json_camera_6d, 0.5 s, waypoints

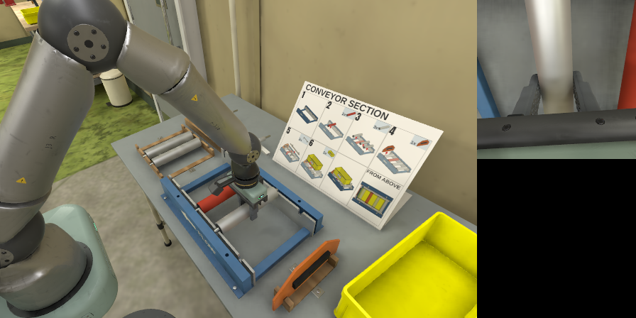R 27 145 745, 6 76 65, -61 -48 63, 37. Base. Camera 657, -6 -76 -65
{"arm": {"position": [0.027, 0.145, 0.745], "rotation": [-0.788, 0.435, -0.435, -0.612, -0.484, 0.626], "gripper": 0.037}, "base": [0.000, 0.000, 0.000]}

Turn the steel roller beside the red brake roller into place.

{"arm": {"position": [0.028, 0.154, 0.751], "rotation": [-0.787, 0.436, -0.436, -0.614, -0.483, 0.624], "gripper": 0.025}, "base": [0.000, 0.000, 0.000]}
